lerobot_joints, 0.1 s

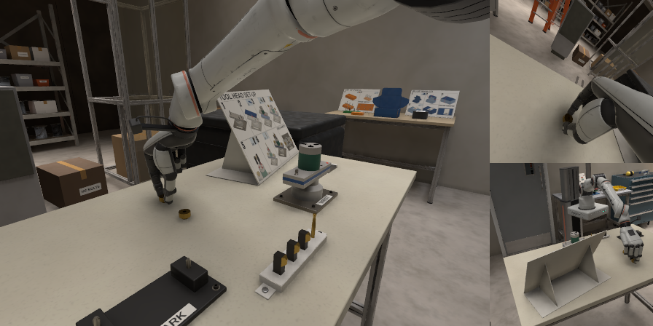R joints 29 64 48 -7 34 -12, 837 -398 23, 3 -2 -100, 89 -45 3, 8, tips 21 46 176, 22 87 178, 9 62 97, -14 57 86, -30 57 77. Torso joints 538. Base. Camera 417 90 296, 36 -88 -30, -93 -38 0
{"j1.pos": 28.8, "j2.pos": 63.9, "j3.pos": 48.1, "j4.pos": -6.6, "j5.pos": 33.7, "j6.pos": -12.0, "grip.pos": 6, "thumb_x.pos": 21.1, "thumb_y.pos": 46.0, "thumb_z.pos": 176.2, "index_x.pos": 21.9, "index_y.pos": 87.1, "index_z.pos": 177.9, "middle_x.pos": 9.3, "middle_y.pos": 62.4, "middle_z.pos": 96.6, "ring_x.pos": -13.6, "ring_y.pos": 57.3, "ring_z.pos": 85.6, "little_x.pos": -29.9, "little_y.pos": 56.8, "little_z.pos": 77.4, "t1.pos": 538.0, "forward.pos": 0.0, "left.pos": 0.0, "turn_left.pos": 0.0}

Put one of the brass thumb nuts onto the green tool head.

{"j1.pos": 28.7, "j2.pos": 63.8, "j3.pos": 48.0, "j4.pos": -6.7, "j5.pos": 33.8, "j6.pos": -11.9, "grip.pos": 0, "thumb_x.pos": 22.2, "thumb_y.pos": 57.1, "thumb_z.pos": 173.5, "index_x.pos": 23.9, "index_y.pos": 76.1, "index_z.pos": 174.9, "middle_x.pos": 9.3, "middle_y.pos": 62.4, "middle_z.pos": 92.6, "ring_x.pos": -14.1, "ring_y.pos": 58.2, "ring_z.pos": 81.6, "little_x.pos": -29.9, "little_y.pos": 57.8, "little_z.pos": 74.3, "t1.pos": 538.0, "forward.pos": -0.1, "left.pos": -0.1, "turn_left.pos": 0.0}
